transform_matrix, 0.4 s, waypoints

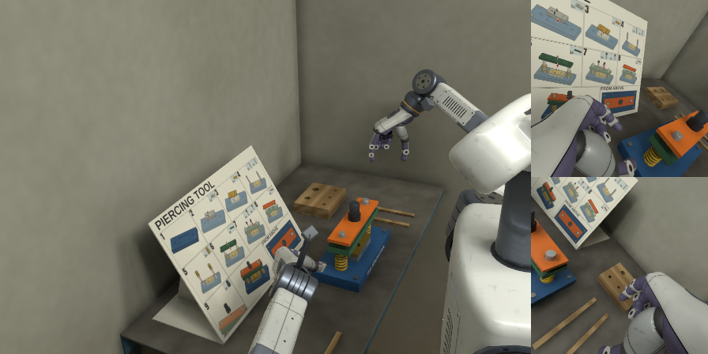R 246 -739 998, -2 9 -100, 99 13 -1, 48, tips 15 4 124, 15 90 126, 6 44 74, -10 40 66, -21 39 59. L 393 -317 930, -43 -75 -50, -87 50 0, 26, tips 15 -18 124, 15 -75 125, 6 -43 74, -10 -40 66, -21 -39 60. Base. Camera 218 643 1632, 24 -86 -45, -97 -24 -6
right matrix: -0.127 0.992 -0.017 0.246 0.988 0.128 0.088 -0.739 0.089 -0.006 -0.996 0.998; gripper: 0.048; thumb: 0.015 0.004 0.124; index: 0.015 0.090 0.126; middle: 0.006 0.044 0.074; ring: -0.010 0.040 0.066; little: -0.021 0.039 0.059
left matrix: -0.244 -0.869 -0.431 0.393 -0.433 0.495 -0.753 -0.317 0.868 0.002 -0.497 0.930; gripper: 0.026; thumb: 0.015 -0.018 0.124; index: 0.015 -0.075 0.125; middle: 0.006 -0.043 0.074; ring: -0.010 -0.040 0.066; little: -0.021 -0.039 0.060
base: 0.000 0.000 0.000

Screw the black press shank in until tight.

right matrix: -0.210 0.977 0.034 0.236 0.958 0.212 -0.193 -0.769 -0.196 -0.008 -0.981 1.014; index: 0.015 0.089 0.126; middle: 0.006 0.044 0.075
left matrix: -0.245 -0.869 -0.430 0.393 -0.433 0.495 -0.753 -0.317 0.868 0.002 -0.497 0.930; index: 0.015 -0.076 0.126; ring: -0.010 -0.040 0.065
